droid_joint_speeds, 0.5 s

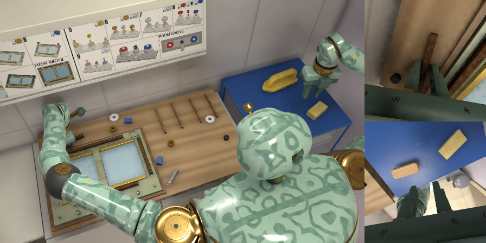R joints 132 76 -100 118 -121 130 11, 400 -366 1060, 0 0 -100, -25 -97 0, 28. L joints 105 50 -113 58 -102 75 -92, 629 475 876, 20 4 -98, -96 -20 -20, 19. Torso joints 266. Base. Camera -158 325 1938, 55 -21 -81, -35 -94 1

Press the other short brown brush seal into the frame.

[0.00, 0.00, 0.00, 0.00, 0.00, 0.00, 0.00, 0.74, 0.00, 0.00, 0.00, 0.01, -0.01, -0.01, 0.01, 0.89, 0.000, 0.000, 0.000, 0.000]
